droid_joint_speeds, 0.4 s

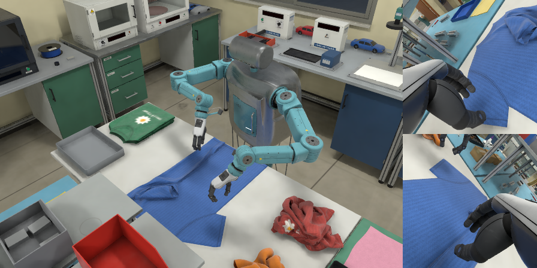R joints 99 13 -86 105 58 -74 60, 479 73 168, 1 0 -100, 81 58 0, 35, tips 15 22 124, 21 72 126, 4 72 125. L joints 80 68 -66 95 72 -61 18, 580 384 142, 0 0 -100, -99 16 0, 38, tips 15 -21 124, 21 -73 125, 4 -73 125. Torso joints 249. Base. Camera 1137 1181 1204, -41 -68 -60, -84 54 -4

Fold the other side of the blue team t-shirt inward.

[-0.08, -0.11, -0.07, 0.04, 0.11, 0.32, -0.48, 0.63, 0.000, 0.000, 0.000, 0.000, 0.000, 0.000, 0.000, 0.000, 0.000, -0.04, -0.05, 0.00, -0.28, -0.05, 0.07, -0.02, 0.61, 0.000, 0.000, 0.000, 0.000, 0.000, 0.000, 0.000, 0.000, 0.000, -0.001, 0.000, 0.000, 0.000]
